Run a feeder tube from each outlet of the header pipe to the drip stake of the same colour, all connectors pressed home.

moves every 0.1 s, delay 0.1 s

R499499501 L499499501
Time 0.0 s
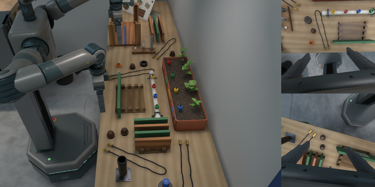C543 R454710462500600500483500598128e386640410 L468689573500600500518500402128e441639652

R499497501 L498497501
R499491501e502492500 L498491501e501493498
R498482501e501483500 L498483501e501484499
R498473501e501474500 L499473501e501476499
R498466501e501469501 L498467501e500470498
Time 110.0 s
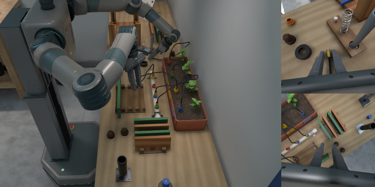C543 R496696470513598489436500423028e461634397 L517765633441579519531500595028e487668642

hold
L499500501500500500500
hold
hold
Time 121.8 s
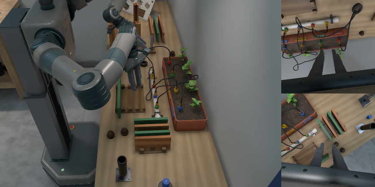C543 R496696470513598489436500423028e461633397 L507697562567574505494500600028e484616635

hold
hold
hold
hold
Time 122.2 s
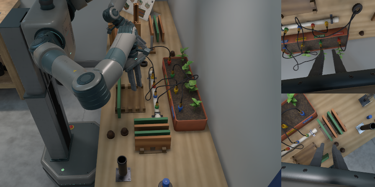C543 R496696470513598489436500423028e461633397 L507696562567574505494500600028e484616635

hold
hold
hold
hold
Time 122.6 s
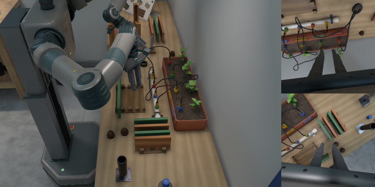C543 R496696470513598489436500423028e461633397 L507696562567574505494500600028e484616635

hold
hold
hold
hold
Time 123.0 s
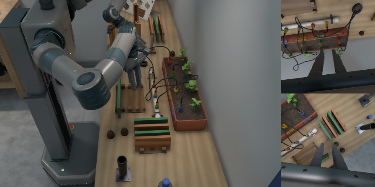C543 R496696470513598489436500423028e461633397 L507696562567574505494500600028e484616635

done
